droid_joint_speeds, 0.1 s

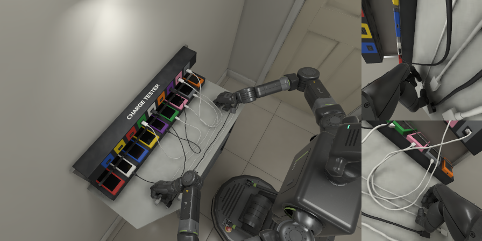R joints 61 60 -72 114 40 -67 60, 487 -258 -1, -1 0 -100, 100 -2 -1, 5, tips 17 32 106, 18 62 108, 6 43 74, -10 40 66, -22 39 60. L joints 73 51 -94 111 19 -97 52, 487 343 4, -2 71 -71, -100 -3 0, 11, tips 18 -29 106, 18 -66 108, 7 -44 74, -10 -40 66, -21 -39 60. Torso joints 278. Base. Camera 307 402 1049, 27 -39 -88, -83 -56 -1

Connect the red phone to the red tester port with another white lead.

[0.00, -0.04, 0.00, -0.02, -0.01, -0.01, 0.01, 0.95, 0.000, 0.000, 0.000, 0.000, 0.000, 0.000, 0.000, 0.000, 0.000, 0.000, 0.000, 0.000, 0.000, 0.000, 0.000, -0.02, -0.01, -0.01, -0.02, -0.02, 0.02, 0.02, 0.88, 0.000, 0.000, 0.000, 0.000, 0.000, 0.000, 0.000, 0.000, 0.000, 0.000, 0.000, 0.000, 0.000, 0.000, 0.000, 0.000, 0.000, 0.000, 0.00]
